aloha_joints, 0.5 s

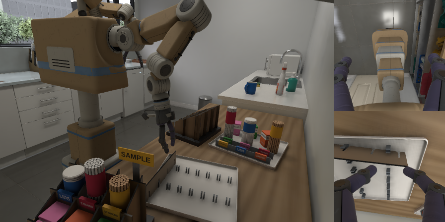R joints -1 111 -124 137 41 -30 51, -64 -531 939, 0 -23 -97, 98 18 -4, 44, tips 0 -30 146, 0 31 147. L joints 129 -13 -106 78 -74 42 -89, 347 -4 1175, 0 0 -100, 0 -100 0, 126, tips 0 75 146, 0 -74 147. Torso joints 604. Base. Camera -652 -870 1309, 81 49 -32, 52 -85 3
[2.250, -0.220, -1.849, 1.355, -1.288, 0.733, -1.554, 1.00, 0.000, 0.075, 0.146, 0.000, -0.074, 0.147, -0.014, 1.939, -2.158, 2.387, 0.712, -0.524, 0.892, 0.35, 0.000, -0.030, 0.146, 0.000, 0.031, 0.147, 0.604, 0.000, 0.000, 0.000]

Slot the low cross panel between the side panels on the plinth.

[2.250, -0.219, -1.848, 1.356, -1.288, 0.733, -1.554, 1.00, 0.000, 0.075, 0.146, 0.000, -0.074, 0.147, -0.089, 1.957, -2.209, 2.207, 0.714, -0.186, 0.314, 0.13, 0.000, -0.016, 0.146, 0.000, 0.016, 0.147, 0.604, 0.000, 0.000, 0.000]
